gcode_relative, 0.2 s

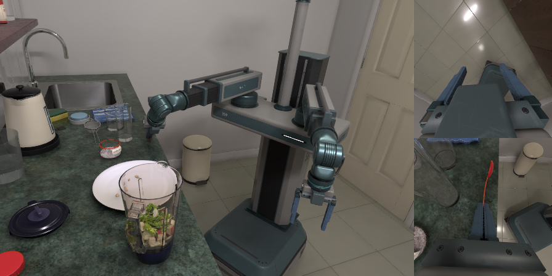R 532 -321 929, -25 -59 -77, -87 49 -10, 1. L 500 377 874, 0 0 -100, 41 -91 0, 80. Camera 1231 540 1471, -70 -55 -44, -64 77 6

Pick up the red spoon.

T1 G91 G1 X13.7 Y17.7 Z4.7 A-3.4 B-5.1 C3.7 S0.3
